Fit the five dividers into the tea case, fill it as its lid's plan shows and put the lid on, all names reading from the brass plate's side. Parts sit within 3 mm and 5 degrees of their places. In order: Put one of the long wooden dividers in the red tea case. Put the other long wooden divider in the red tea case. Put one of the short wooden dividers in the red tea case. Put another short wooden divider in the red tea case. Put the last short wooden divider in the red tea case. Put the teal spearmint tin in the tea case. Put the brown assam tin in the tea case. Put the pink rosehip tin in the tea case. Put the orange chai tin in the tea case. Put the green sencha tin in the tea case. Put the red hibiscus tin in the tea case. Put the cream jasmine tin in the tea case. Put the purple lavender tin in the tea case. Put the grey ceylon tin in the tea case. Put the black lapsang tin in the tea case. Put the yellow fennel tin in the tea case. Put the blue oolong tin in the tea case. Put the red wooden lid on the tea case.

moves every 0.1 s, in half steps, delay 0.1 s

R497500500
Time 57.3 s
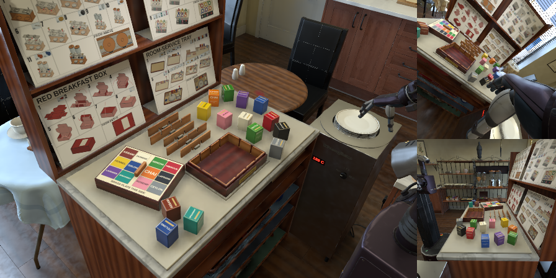C540 R637659472500600500433500574081t513490603i518589604m503590605r489590602l476588586e680603397

hold
Ri501500500r500491501l500498501
Rm501500500r500464495l502480506
Ri502500500m502500500r502447472l505455497
Rr502458456l506449473
Rl503469461
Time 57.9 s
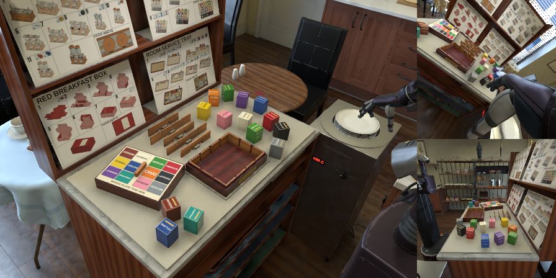C540 R637659472500600500433500574081t513490603i519589604m505590605r490542585l480552589e681603397

Rl501491472
Rl500501487
Rr500501496l501501495
Rl501500497 B500499502
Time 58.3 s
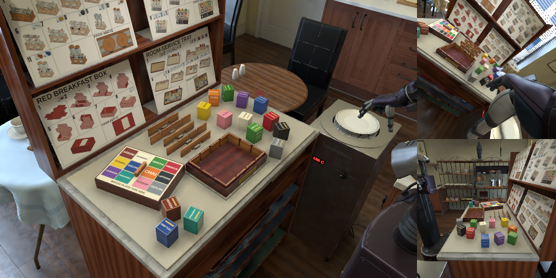C540 R637659472500600500433500574081t513489603i520589604m505590605r491533559l482533552e681603397

B501497507
B502495515
B504492522
B505489529
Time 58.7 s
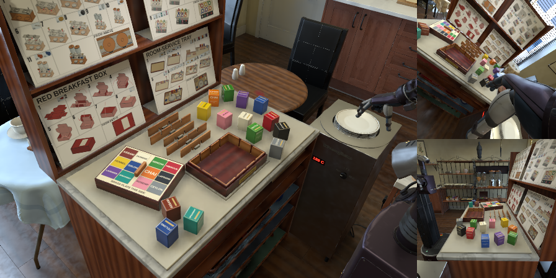C540 R633659474500600500431500572081t513489603i520589604m505590605r491534556l482533550e679603402

B506487537
R497500500 B507485544
B508483549
B509480555
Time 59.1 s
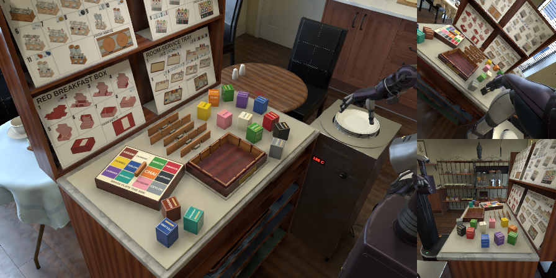C540 R617659484500600500421500562081t513489603i520589604m505590605r491534556l482533550e673603417

B510478561
B511477567
B512475571
B513474575
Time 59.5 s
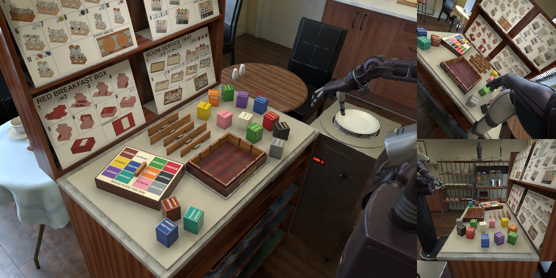C540 R596659492500600500412500548081t513489603i520589604m505590605r491534556l482533550e660603439

B514473578
B514472580
B514471582
B515470585
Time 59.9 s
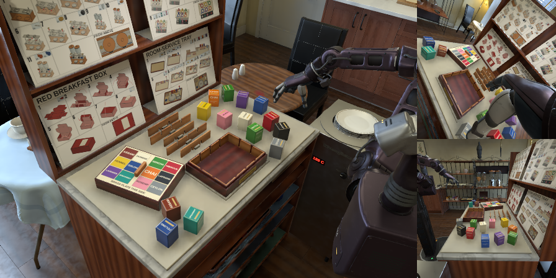C540 R565659498500600500403500526081t513489603i520589604m505590605r491534556l482533550e639603461

B515471583
B515471584
B515471584
B514471583
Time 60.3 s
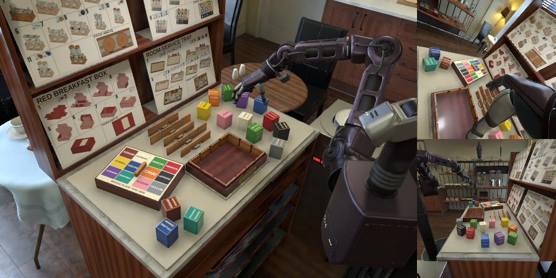C540 R530659496500600500400500501081t513489603i520589604m505590605r491534556l482533550e612603479

B514472581
B513473577
B513474574
B512476570
